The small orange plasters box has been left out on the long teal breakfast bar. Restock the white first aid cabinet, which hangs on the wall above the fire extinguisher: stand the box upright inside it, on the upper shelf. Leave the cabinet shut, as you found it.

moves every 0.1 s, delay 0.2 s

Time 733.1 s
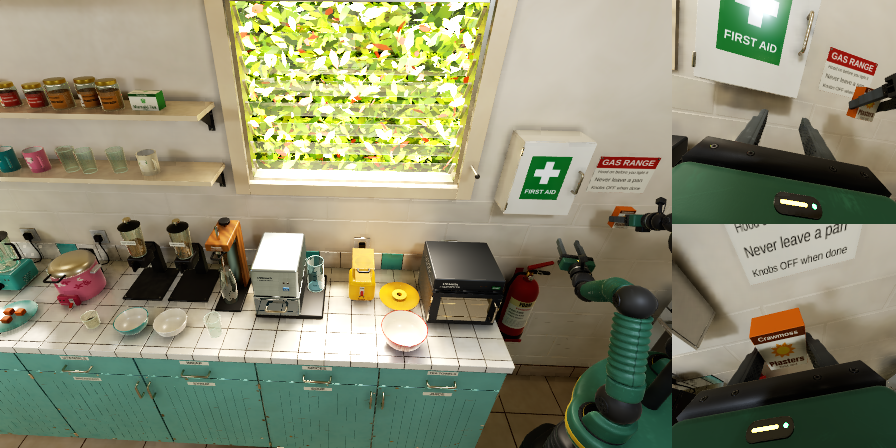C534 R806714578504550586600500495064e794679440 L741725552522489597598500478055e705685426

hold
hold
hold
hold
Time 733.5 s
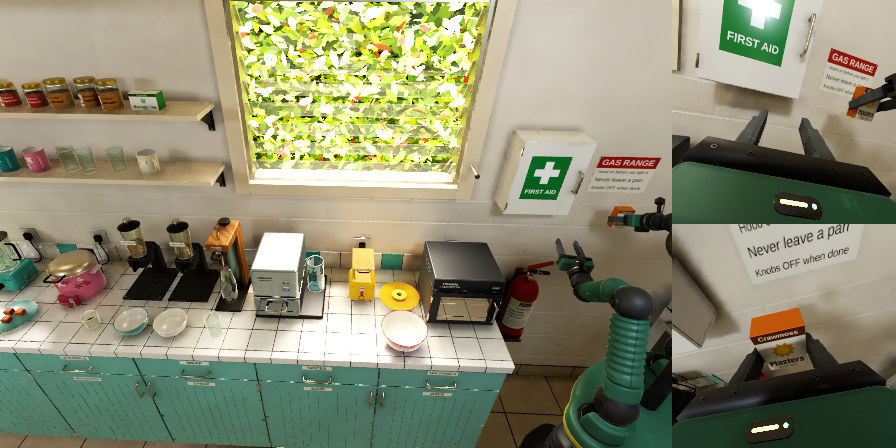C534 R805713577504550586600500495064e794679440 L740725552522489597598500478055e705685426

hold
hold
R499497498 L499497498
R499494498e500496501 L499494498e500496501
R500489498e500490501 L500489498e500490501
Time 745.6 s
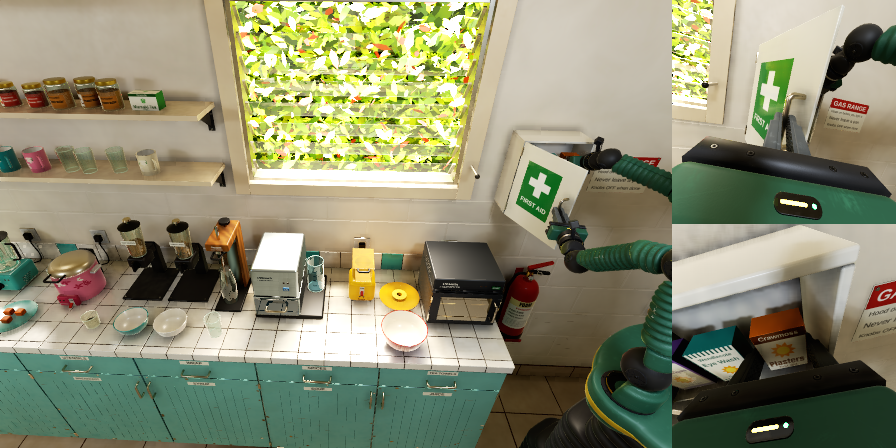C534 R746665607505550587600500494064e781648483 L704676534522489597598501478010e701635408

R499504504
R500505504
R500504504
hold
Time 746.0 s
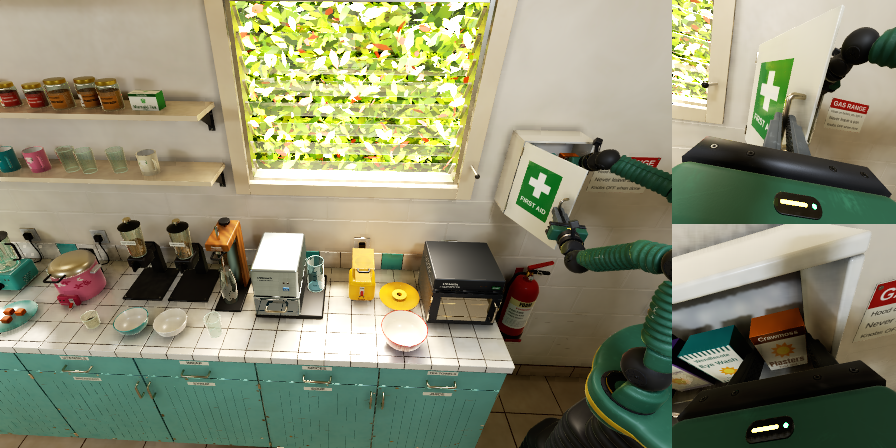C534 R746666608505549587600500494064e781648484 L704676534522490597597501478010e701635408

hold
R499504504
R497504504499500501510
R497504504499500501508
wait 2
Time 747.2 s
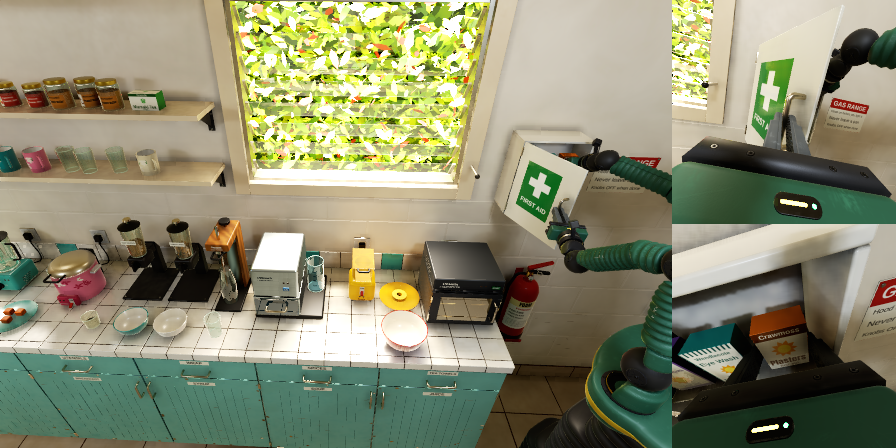C534 R745667608504550587600501494072e781648484 L704676534522490597597501478010e701635408

R499500488
R499499482
R498499476
R498499470
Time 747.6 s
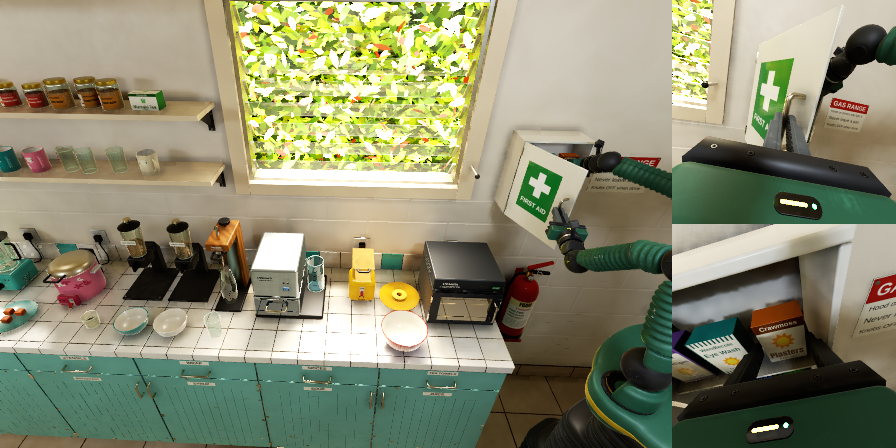C534 R745667603504550587600501495072e782645480 L704676534522490597597501478010e701635408

R497498467
R497498470
R498499475
R498500483
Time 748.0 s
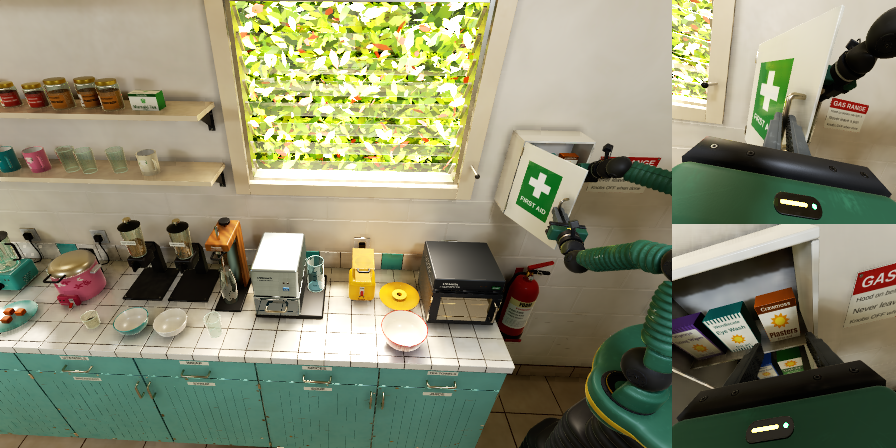C534 R744665588504549587600501495072e784638464 L704676534522490597597501478010e701635409

R498500490
R499501498
hold
hold
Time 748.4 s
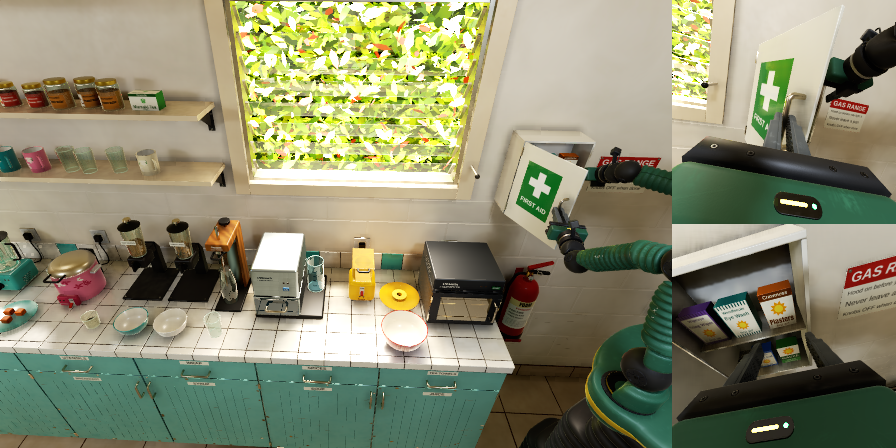C534 R744665579504549587600501495072e785636458 L704676534522490597597501478010e701635409

hold
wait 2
R499501505
R499502507
R499503508
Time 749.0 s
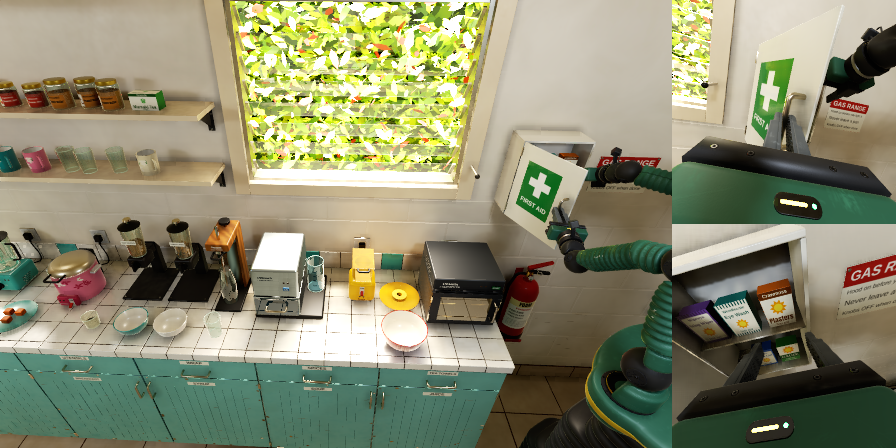C534 R744665579504550587600501494072e785636458 L704676534522490597597501478010e701635409

R499503508
hold
hold
hold
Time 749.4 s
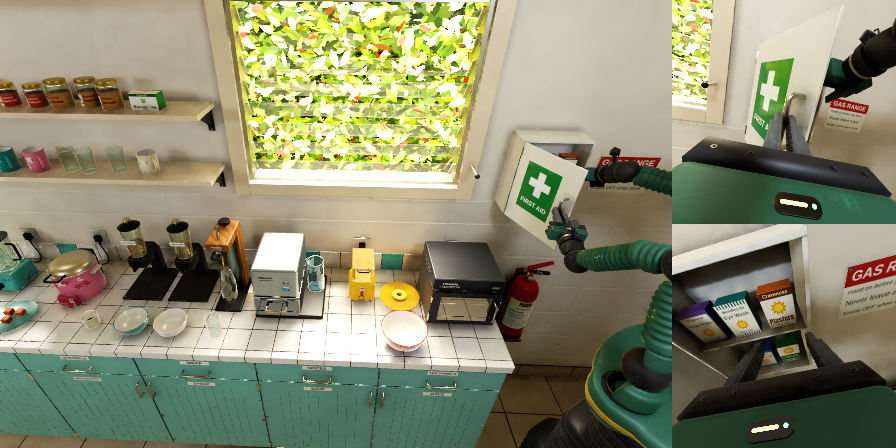C534 R743665581504550587600501494072e785637459 L704676534522490597597501478010e701635409

R505501503499500500503
R513500503499501500506 L498502508
R523499502500502500500 L502502510
R533498501500503499507 L510503512499499499500
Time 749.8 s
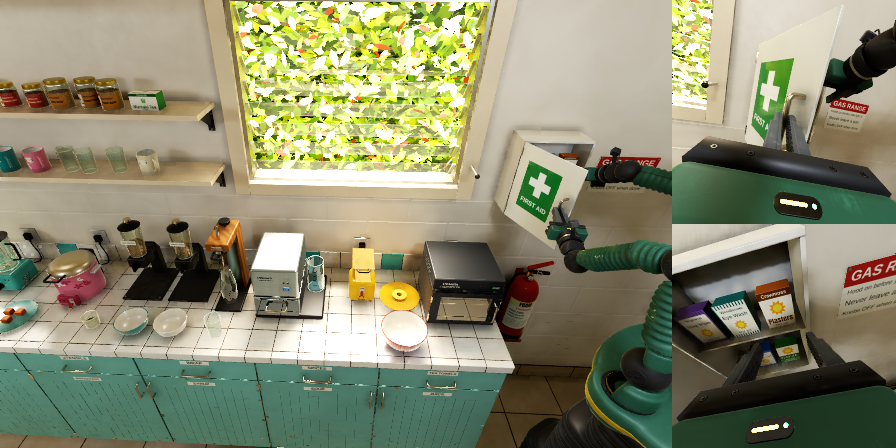C534 R746665581505550586600501494078e786636458 L704676534522490597597501478010e701635409

R542498500499503499500 L520503517
R549498500499503500506 L530503523499499499500
R551498501499504500500 L537503529
R550498501499504500506 L540503534499500498500
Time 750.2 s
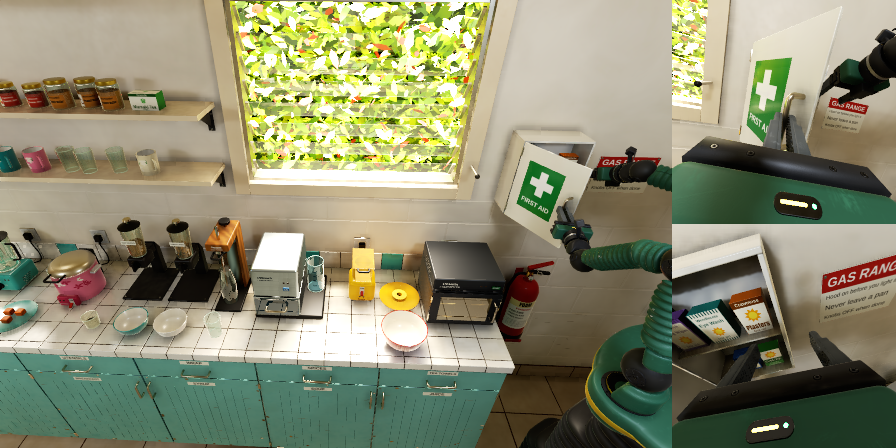C534 R763663578509550586599500490091e789635450 L713676537521489597598501479010e701636411

R548499502499504500500 L539503538
R547498501499504499507 L535503541
R547497499499504499500 L530503543
R545496498500504499504 L526503544
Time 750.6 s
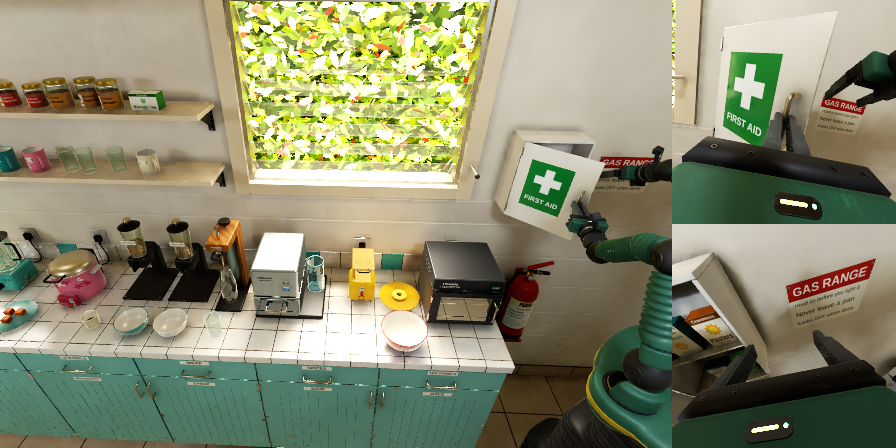C534 R785662576513550585599500484104e790634443 L733676550521490597598501479010e702639422

R539497498500504499500 L522503546
R532497498500503499500 L518503548
R523497498499503500500 L514503547
R513497499 L509504545
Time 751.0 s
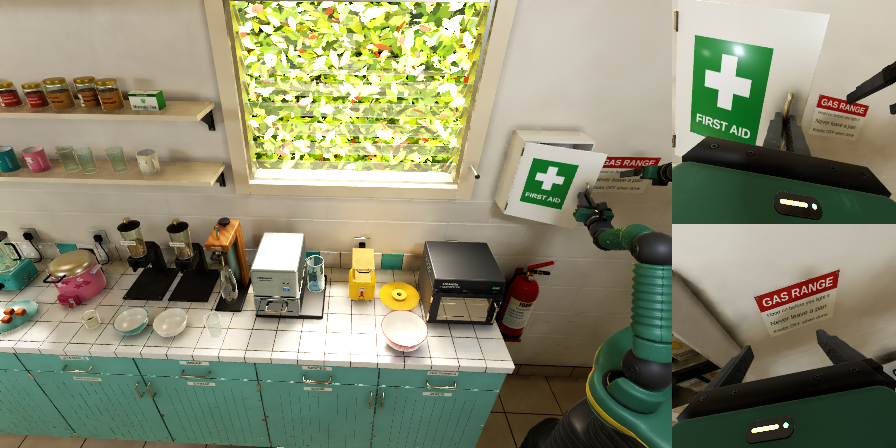C534 R804661575518550585598500480108e792634440 L747676568521490597598500479010e704647438

R503498500 L505504540
R498498500 L501504533
L498504523
L496504515e500514513
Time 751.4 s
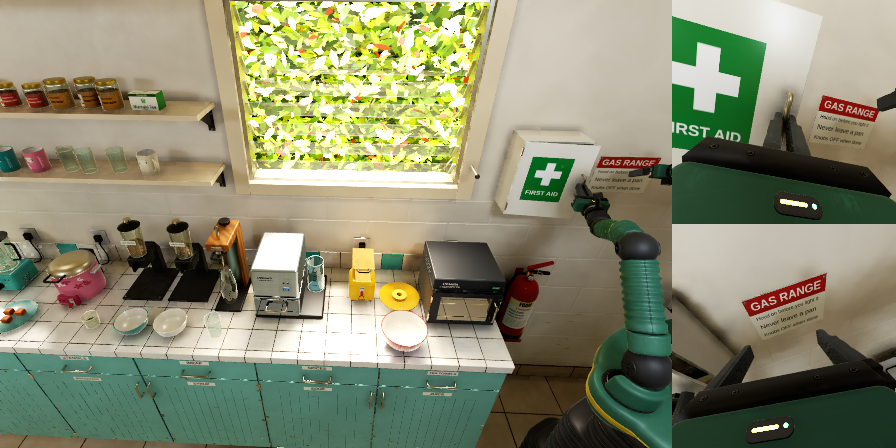C534 R809661575519551584598500478108e792634439 L753676584521489597598500478010e708656450

L495504509499499500500e497511510
R497499499 L494504505
hold
hold
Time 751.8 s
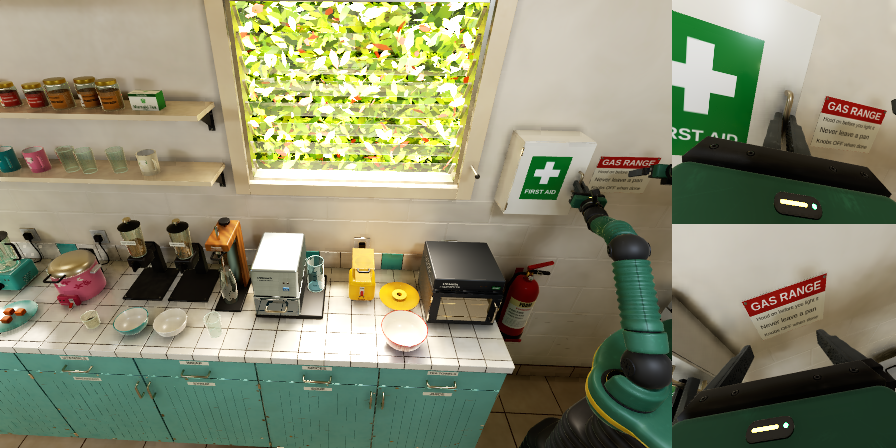C534 R808660574519551584598500478108e792634439 L754676588521489597598500479010e708660454

hold
hold
hold
hold
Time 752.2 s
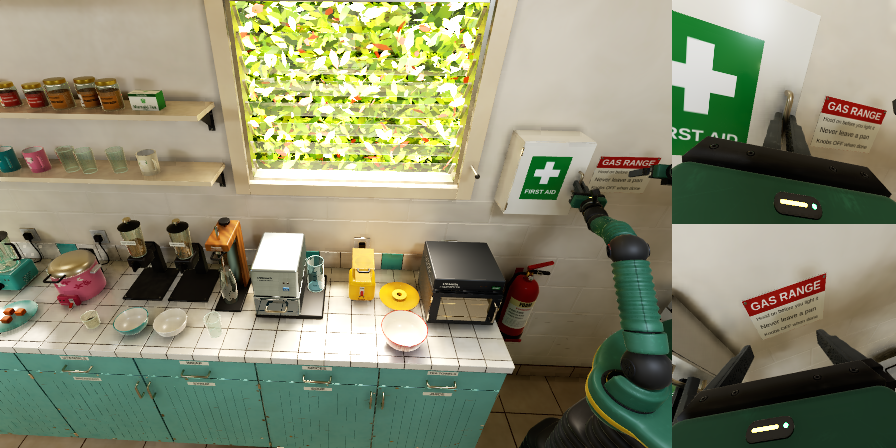C534 R808660574519551584598500478108e792634439 L754676588521489597598500479010e708660454

R497499501
R496499499
hold
R496499500
hold
